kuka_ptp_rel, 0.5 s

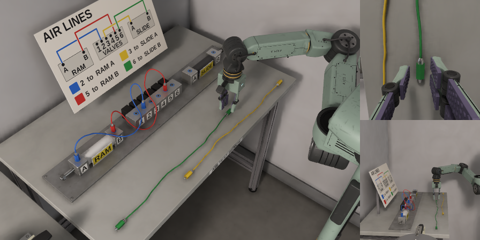R joints 68 109 -78 120 -68 91 -42, 620 -29 871, -1 0 -100, 99 11 -1, 28. Torso joints 558. Base. Camera 43 858 1879, 47 -51 -72, -73 -68 0

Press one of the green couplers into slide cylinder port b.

PTP_REL {A1 0.03, A2 -1.89, A3 -3.44, A4 1.88, A5 -3.42, A6 -2.78, A7 1.72}
GRIP(0.3)
